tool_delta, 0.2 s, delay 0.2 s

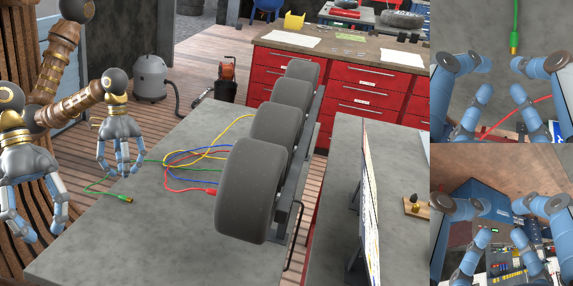R -298 576 632, 39 78 -49, 85 -51 -14, 47, tips 0 -33 179, 33 0 179, 0 33 179, -33 0 179. L -226 705 1077, 13 95 -27, -38 30 87, 41, tips 0 31 179, 31 0 179, 0 -30 179, -31 0 179. Base. Camera 829, 5 47 88, 100 -10 0

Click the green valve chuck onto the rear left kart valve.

R500500500500500500499t500500500i500500500m500500500r500500500 L502507514497497501501t500501500i500500501m500500500r500500500 B500500500
